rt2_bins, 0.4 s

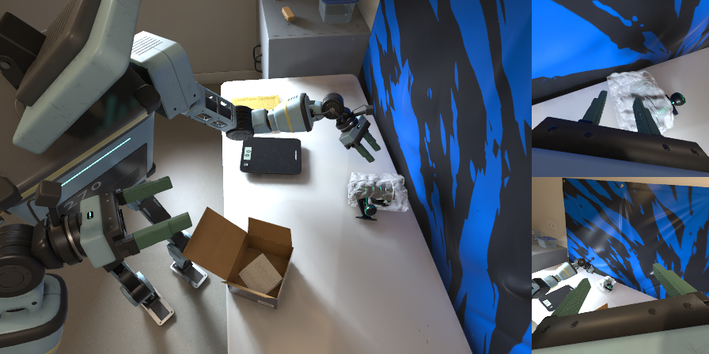R 417 11 514, 39 92 -7, 86 -33 40, 110. L 522 660 112, 80 11 -59, 14 -99 1, 46. Camera 690 -99 930, -37 45 -81, 77 64 0

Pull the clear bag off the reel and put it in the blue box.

0 128 128 128 128 128 128 0 147 134 90 128 128 129 148
